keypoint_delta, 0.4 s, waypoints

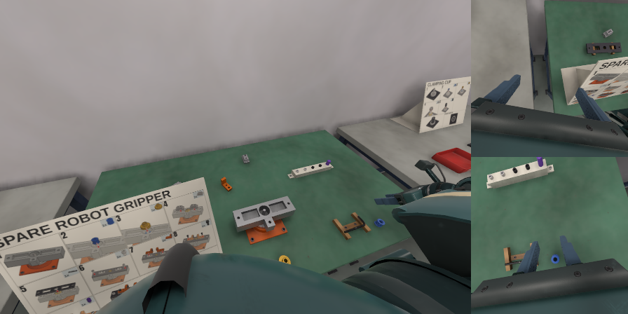R 511 470 294, -14 87 47, 95 -1 31, 41. L -557 311 34, 0 87 49, 100 0 0, 110. Base. Head -17 43. Camera 1424, 0 68 73, 100 0 0

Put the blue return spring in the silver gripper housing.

R512547459510502507514503494 L500500500 B500500500
